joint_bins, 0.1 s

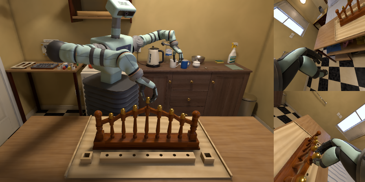R joints 57 103 -50 111 113 -55 23, 478 -379 264, 0 0 -100, 94 34 0, 14, tips 12 26 104, 20 53 105, 6 52 105. L joints 55 93 -33 134 102 -77 64, 417 251 287, 0 0 -100, -94 34 0, 29, tips 13 -19 105, 20 -60 105, 6 -60 105. Torso joints 250. Base. Camera 751 -976 611, -44 79 -42, 87 49 1

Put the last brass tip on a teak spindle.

126 128 127 129 125 132 127 0 128 128 128 128 128 128 128 128 128 128 128 128 128 128 128 128 92 128 128 128 128 128 128 128 128 128 128 128 128 128
